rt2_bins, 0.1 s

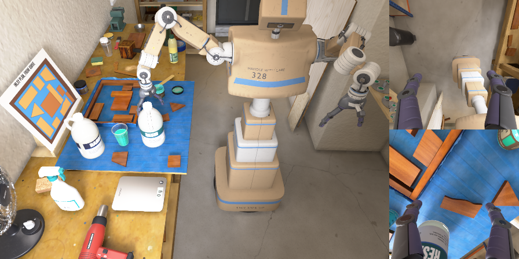R 139 -633 85, 0 0 -100, -57 82 0, 126, tips 0 -73 146, 0 73 147. L 470 199 284, 0 0 -100, 0 -100 0, 126, tips 0 75 146, 0 -74 147. Base. Camera 1237 -352 1056, -69 -3 -72, -1 100 -3

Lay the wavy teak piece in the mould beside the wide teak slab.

0 132 136 127 128 127 113 0 128 128 128 128 128 128 128 128 128 128 128 128 0 128 128 128 128 128 128 128 128 128
